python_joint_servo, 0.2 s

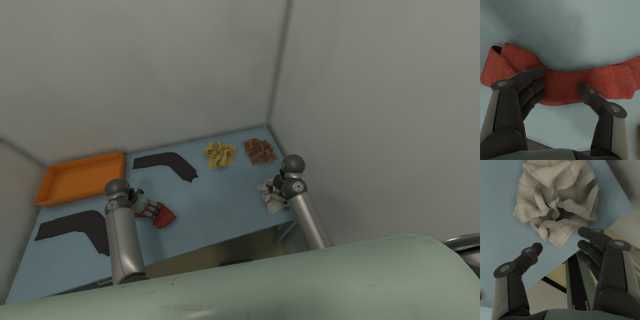R joints -6 5 -7 111 18 -105 115, 423 -235 905, 2 1 -100, -57 -82 -1, 57, tips 0 -38 145, 23 37 147, 0 37 147, -23 37 147. L joints 6 0 24 86 -8 -92 -125, 464 372 822, -2 -4 -100, 33 94 -4, 54, tips 0 38 145, 23 -33 146, 0 -33 146, -23 -33 146. Torso joints 909. Base. Head -9 54. Camera 125 -11 1625, 58 -9 -81, -15 -99 0
right.servo_j([-0.099, 0.083, -0.117, 1.939, 0.306, -1.825, 2.007])
right.gripper.move(0.057)
right.move_thumb(0.000, -0.038, 0.145)
right.move_index(0.023, 0.037, 0.147)
right.move_middle(0.000, 0.037, 0.147)
right.move_ring(-0.023, 0.037, 0.147)
left.servo_j([0.098, 0.004, 0.411, 1.494, -0.145, -1.613, -2.175])
left.gripper.move(0.054)
left.move_thumb(0.000, 0.038, 0.145)
left.move_index(0.023, -0.033, 0.146)
left.move_middle(0.000, -0.033, 0.146)
left.move_ring(-0.023, -0.033, 0.146)
torso.move(0.909)
base.move(0.000, 0.000, 0.000)
head.move(-0.152, 0.948)

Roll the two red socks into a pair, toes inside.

right.move_middle(0.000, 0.036, 0.147)
right.move_ring(-0.023, 0.036, 0.147)
left.servo_j([0.095, 0.003, 0.405, 1.494, -0.147, -1.612, -2.175])
left.gripper.move(0.066)
left.move_thumb(0.000, 0.046, 0.145)
left.move_index(0.023, -0.038, 0.147)
left.move_middle(0.000, -0.038, 0.146)
left.move_ring(-0.023, -0.038, 0.146)
